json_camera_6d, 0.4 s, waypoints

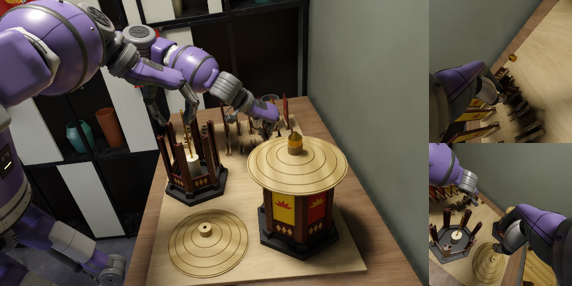R -84 -53 624, 15 83 54, 97 -22 6, 34, tips 15 22 124, 21 72 125, 4 71 125, -12 72 122. L 163 -28 936, 15 62 77, -99 12 9, 0, tips 15 -38 124, 17 -53 126, 6 -44 71, -10 -40 63. Base. Camera 564, -15 -83 -54
{"right": {"position": [-0.084, -0.053, 0.624], "rotation": [-0.168, -0.515, 0.841, 0.974, -0.216, 0.062], "gripper": 0.034, "thumb": [0.015, 0.022, 0.124], "index": [0.021, 0.072, 0.125], "middle": [0.004, 0.071, 0.125], "ring": [-0.012, 0.072, 0.122]}, "left": {"position": [0.163, -0.028, 0.936], "rotation": [0.036, 0.779, -0.626, -0.989, 0.119, 0.091], "gripper": 0.000, "thumb": [0.015, -0.038, 0.124], "index": [0.017, -0.053, 0.126], "middle": [0.006, -0.044, 0.071], "ring": [-0.010, -0.040, 0.063]}, "base": [0.000, 0.000, 0.000]}

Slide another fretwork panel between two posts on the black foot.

{"right": {"position": [-0.084, -0.054, 0.624], "rotation": [-0.168, -0.515, 0.841, 0.974, -0.216, 0.062], "gripper": 0.035, "thumb": [0.015, 0.022, 0.124], "index": [0.021, 0.072, 0.125], "middle": [0.004, 0.072, 0.125], "ring": [-0.012, 0.072, 0.122]}, "left": {"position": [0.123, -0.069, 0.895], "rotation": [-0.180, 0.777, -0.603, -0.959, -0.002, 0.283], "gripper": 0.001, "thumb": [0.016, -0.046, 0.122], "index": [0.018, -0.043, 0.123], "middle": [0.006, -0.044, 0.067], "ring": [-0.010, -0.040, 0.059]}, "base": [0.000, 0.000, 0.000]}
